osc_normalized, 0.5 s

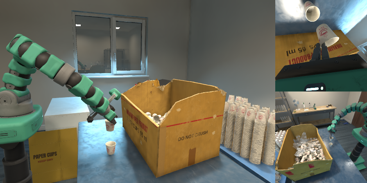R 543 -156 202, 46 51 -73, -49 83 27, 6. Camera 378 -1087 544, 31 94 -17, 95 -31 1

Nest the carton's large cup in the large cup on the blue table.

[-0.046, -0.035, -0.309, 0.012, -0.064, 0.073, 0.87]
